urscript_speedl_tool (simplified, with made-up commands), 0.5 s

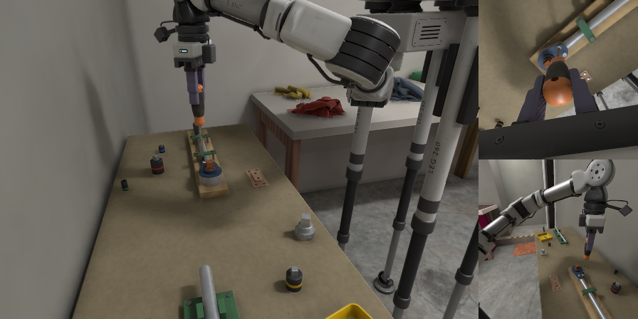R -103 171 690, -2 100 0, 24 0 97, 29. Camera 392, -2 44 90, 100 4 0

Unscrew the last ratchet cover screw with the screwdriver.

speedl(in_tool([0.000, 0.001, 0.000, -0.05, 0.00, 2.09]), a=5)
rq_move(208)
